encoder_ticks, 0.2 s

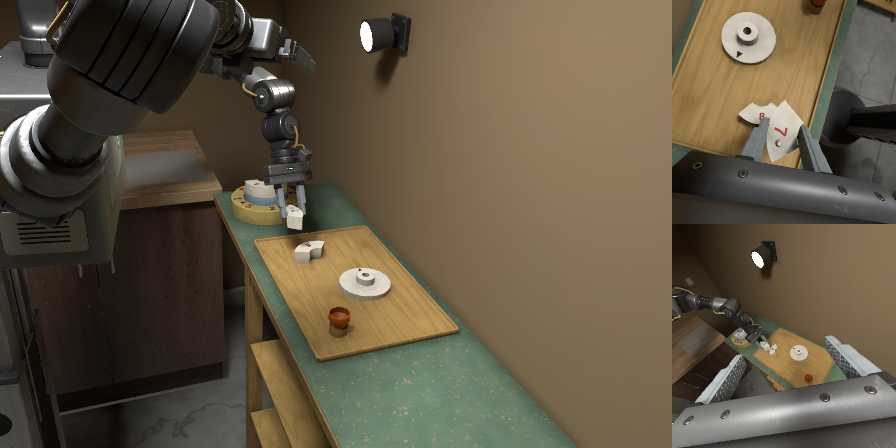R joints 146 48 -88 141 -49 4 -26, 396 -97 583, 57 66 -50, 78 -62 7, 110. L joints 92 54 -111 108 -49 6 -113, 503 274 135, 10 -41 -91, -97 -23 0, 40. Torso joints 866. Base. Camera 254 -1030 797, 24 86 -46, 97 -23 6
3712,2590,1042,3651,1485,2097,1749,110,3099,2660,787,3277,1496,2114,759,40,866,0,0,2048

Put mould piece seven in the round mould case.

3712,2590,1042,3651,1484,2098,1749,110,3112,2735,789,3262,1479,2131,745,30,866,0,0,2048
